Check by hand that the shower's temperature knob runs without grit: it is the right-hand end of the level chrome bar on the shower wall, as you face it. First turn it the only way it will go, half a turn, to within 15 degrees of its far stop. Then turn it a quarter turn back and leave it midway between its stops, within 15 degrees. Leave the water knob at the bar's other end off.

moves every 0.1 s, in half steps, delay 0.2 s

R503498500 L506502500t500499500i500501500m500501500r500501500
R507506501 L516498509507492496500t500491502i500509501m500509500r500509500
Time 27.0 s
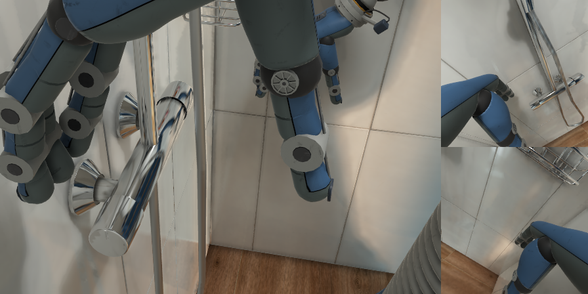C537 R550656514500600500401500517153t526483696i537667698m507668700r478669694e570484517 L496557321498600499599502485154t527518696i537333698m507332700r478331694e617519244

R503506503 L526508525512480490500t500489501i500513501m500512500r500512500
L536518540519466485500t500484501i500514501m500512500r500512500
L545524551525456482500t500488500i500512500m500512500r500512500
L550526555528450479500t500488500i500512500m500512500r500512500
L551528557529448478500t500488500i500511500m500512500r500512500
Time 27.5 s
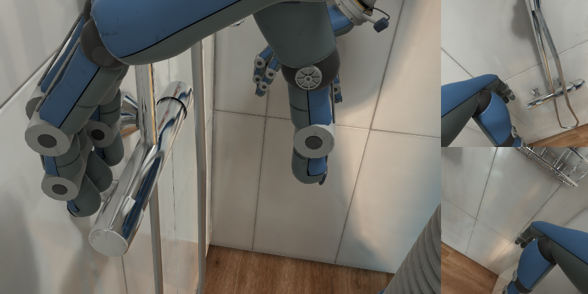C537 R550656514500600500401500517153t526483696i537667698m507668700r478669694e570484517 L501559328504599511600495504125t527500698i537351700m507347699r478347694e616517244

R506504500 L550530555529448478500t500487500i500512500m500512500r500512500
R506506500 L548532557528450477500t500489500i500512500m500512500r500512500
L544534558528450477500t500501500i500499500m500501500r500506500
L537534560526448478500t500494500i500503500m500502500r500506500
L534538563526448478500t500498500i500503500m500504500
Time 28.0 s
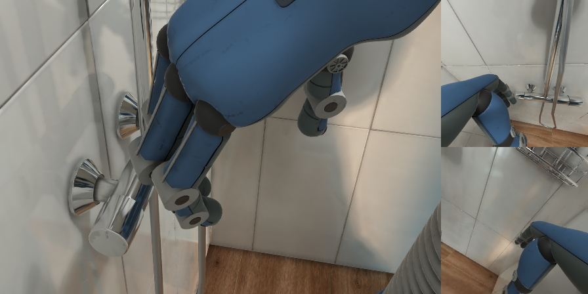C537 R550656514500600500401500517153t526483696i537667698m507668700r478669694e570484517 L510566341510594534590477538092t527484698i537368700m507365699r478365694e614515245

L531538563526448478500t500496500i500504500m500505500
L529540566529450478500t500498500i500502500m500505500
L524542564529448478500t500491500i500505500m500501500
L522542567529448478500t500482498i500510499m500504499
L519544570529448478500t500497500i500502500m500502500
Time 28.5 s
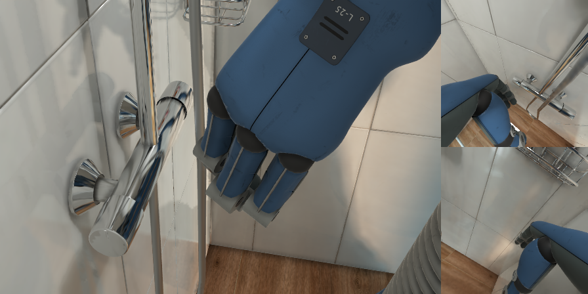C537 R550656514500600500401500517153t526483696i537667698m507668700r478669694e570485517 L516574357505582557561453563086t527481698i537369700m507369700r478369694e608508248

L515546572529450478500t499507500i500496500m500501500e403452559
L509548575531450479500
L505550576532450481500m500499500
L502550579533450482500
L497548579533452482500
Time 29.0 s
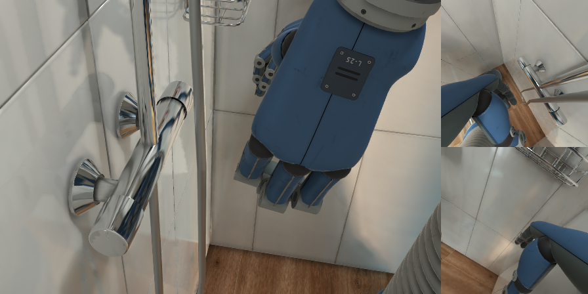C537 R550656514500600500401500517153t526483696i537667698m507668700r478669694e570484517 L517585375489567574523430567082t526479698i537371700m507371699r478369694e599503254

L492548578534454485500
L488546577532458486500
L485544574531460491500
L484540570528464494500
L483536567525468496500e406520571
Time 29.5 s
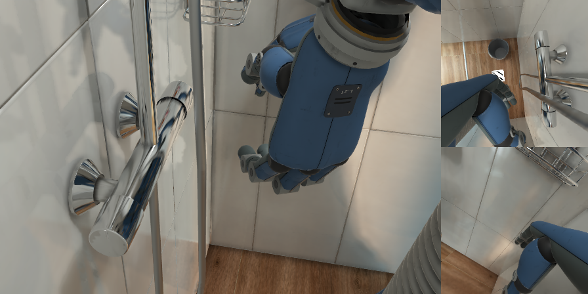C537 R550656514500600500401500517153t526483696i537667698m507668700r478669694e570484516 L513596396464547581488412545084t526480698i537371700m507370699r478369694e584501263

L482534563524470498500
L482532560521472501500
L480528559521474504500
L480526559519474507500
L476522557517472511500
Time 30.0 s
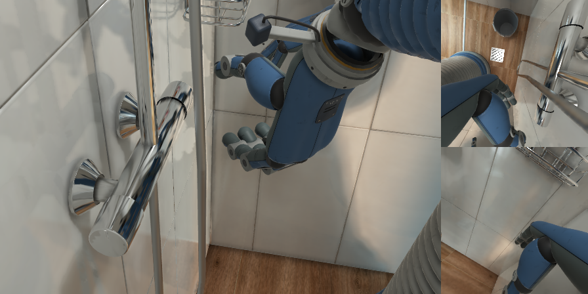C537 R550656514500600500401500517153t526483696i537667698m507668700r478669694e570484516 L506601411444531577478405522084t526480698i537371700m507370699r478369694e571507272

L475518559516472515500
L473512555515468522500
L473504546512466528500
L475494532511462535500
L479486516511460541500
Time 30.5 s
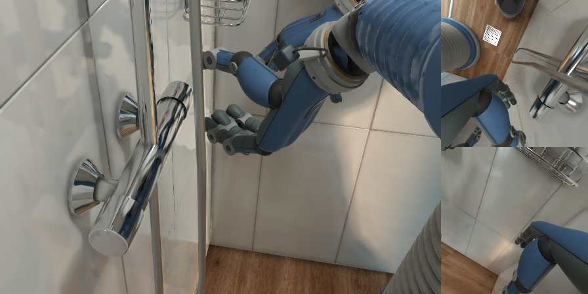C537 R550656514500600500401500517153t526483696i537667698m507668700r478669694e570484516 L497603422423512563488401505084t526480698i537371700m507370699r478369694e557525285

R506504500 L486484500511460544500
L490484485513460545500
L494486478514466541500
L498492476512472534500
L501494482508482524500
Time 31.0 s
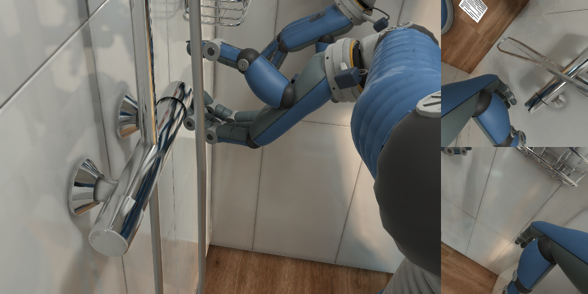C537 R550656514500600500401500517153t526483696i537667698m507668700r478669694e570484516 L492597420409480536520402496084t526480698i537371700m507370699r478369694e547545302

L503498489505490513500
hold
hold
hold
hold
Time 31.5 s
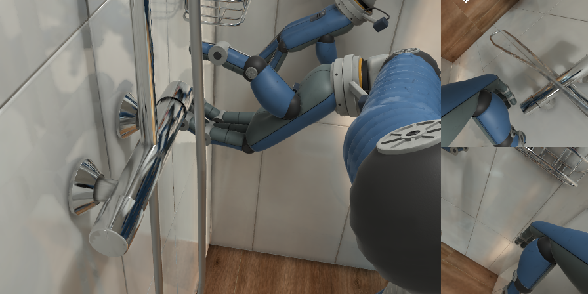C537 R550656514500600500401500517153t526483696i537667698m507668700r478669694e570484516 L491596416409469527530405494084t526480698i537371700m507370699r478369694e547551306

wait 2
L509504505
hold
L509506505
L506504503499500501500
L506504503
hold
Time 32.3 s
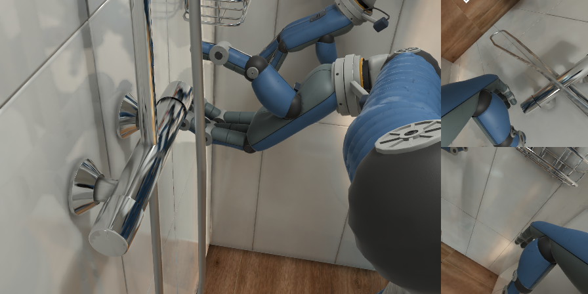C537 R550656514500600500401500517153t526483696i537667698m507668700r478669694e570484516 L492596417409469527530405494084t526480698i537371700m507370699r478369694e547552306

Lt501498500i500502500m500501500r500502500
L503506491503494508500t501489500i500510500m500510500r500510500
L501508476510486518500t500487500i500512500m500512500r500512500
L498514462515478528500t500489500i500512500m500512500r500512500
L496514452516476532500t500491500i500512500m500512500r500512500
L494512453516476532500t500492500i500512500m500512500r500512500
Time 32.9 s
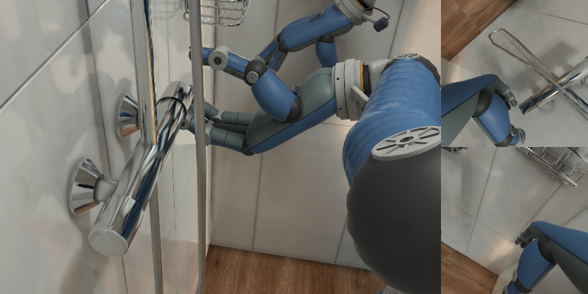C537 R550656514500600500401500517153t526483696i537667698m507668700r478669694e570484516 L491596415409464522535407493067t527471698i537379700m507379699r478378694e547555307

L495510459515478528500t500491500i500512500m500512500r500512500
L498506470512484522500t500491500i500499500m500505500r500505500
L502502480508488515500t500502500i500503499m500500499r500504500
Lt500497498i500506498m500503498
Lt501488496i500513497m500507497
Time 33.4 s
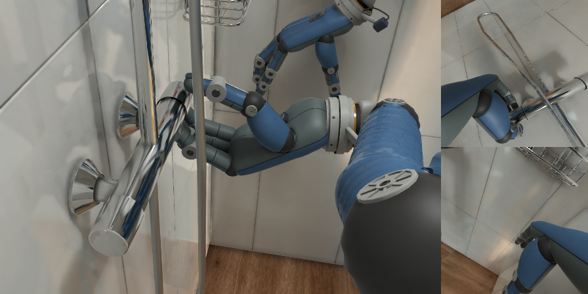C537 R550656514500600500401500517153t526483696i537667698m507668700r478669694e570484516 L489598404418443501556418489041t527458698i537391701m507392701r478395694e549567312

Lt502477494i500519496m501510497
R506506500 L504496498m501510497
Lt502481495i500519495m501511497r500502500
hold
L506494497498500493500
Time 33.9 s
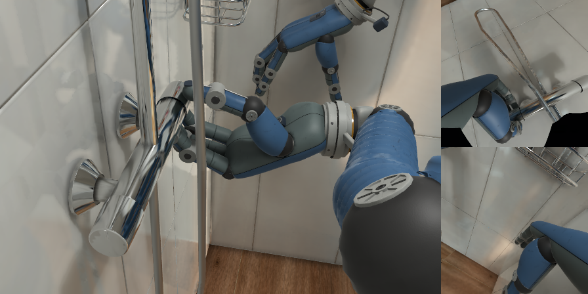C537 R550656514500600500401500517153t526483696i537667698m507668700r478669694e570484516 L489598402419441498559420489036t527453696i537391700m507391700r478397694e549568312

L507490498495500482500
L508486497493498469500
L508484497493498461500
L507482498493498458500
L507482498492500456500
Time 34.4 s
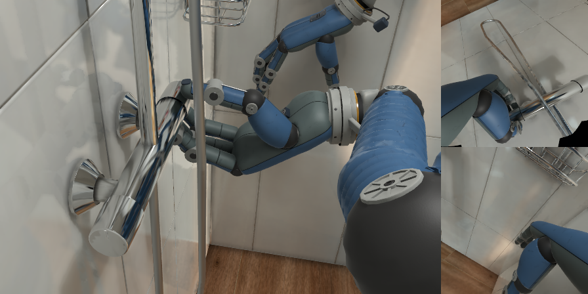C537 R550656514500600500401500517153t526483696i537667698m507668700r478669694e570484517 L489597402410456500543410492036t527453696i537392700m507391700r478399694e549563309

L504482498492498456500
L503482497493498458500
L501482499493498458500
R504504498 L501482499493498458500
L499484499493498458500e492460500
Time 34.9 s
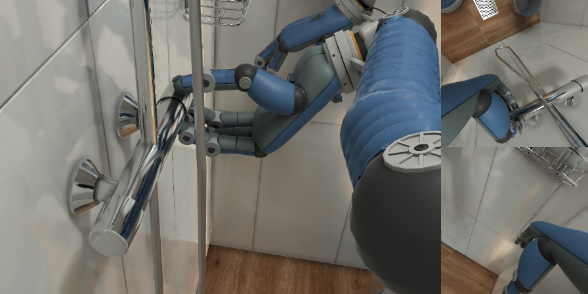C537 R550656514500600500401500517153t526483696i537667698m507668700r478669694e570484517 L490596402401488502512401498036t527454696i537392700m507392700r478399694e548554306

L497484500493498458500
L496484499492498456500
L494484500492498456500
L493486499492498456500
L492486500493498458500
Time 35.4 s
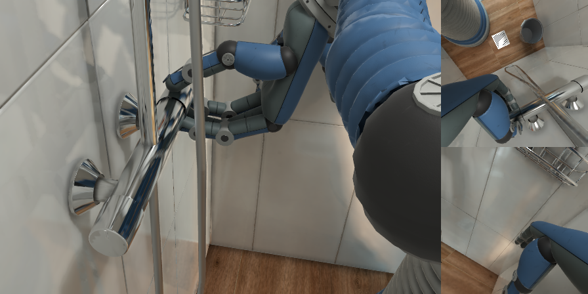C537 R550656514500600500401500517153t526483696i537667698m507668700r478669694e570484516 L489595402404528501472404505036t527454697i537393700m507393700r478399694e546540305

L492488500493498458500
L489488500495498456500e480494547
L489490500493500455500e477494556
L489492500492500456500e475472562
L489494500493500461500e474458566
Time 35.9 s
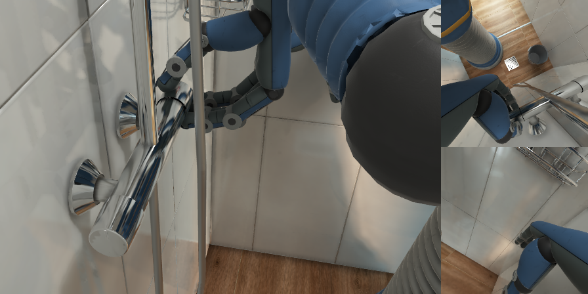C537 R550656514500600500401500517153t526483696i537667698m507668700r478669694e570484516 L489594403418558498442419509036t527455697i537393699m507393699r478399694e544534308

Re497510497 L489496500493498463500t502478494i500515496m500508498e475456570
L492498500496498475500e479474563
L494500500
hold
hold
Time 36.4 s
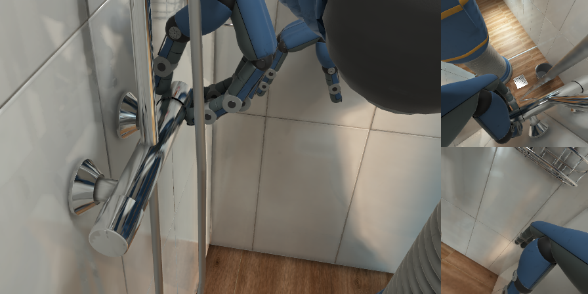C537 R550656514500600500401500517153t526483696i537667698m507668700r478669694e570484516 L488593403439579495421440513036t527455697i537393699m507393699r478399694e541523315

hold
L504502496500500500500
hold
hold
hold
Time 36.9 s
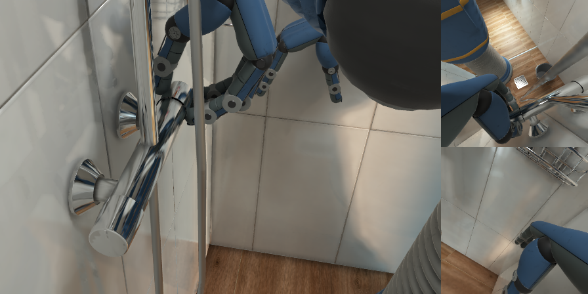C537 R550656514500600500401500517153t526483696i537667698m507668700r478669694e570484516 L488593403439579495421440513036t527455697i537394699m507393699r478399694e541523315

L501502499500500503500t502483496i500511498m500506499
L500504500502500510500t501494499i500504500m500502500
L503508500502500524500t500501500i500499500m500499500r500499500
L506512497505500535500t500502500i500498499m500498499r500497500
L508514497507500542500t500504500i500497499m500497499r500496500
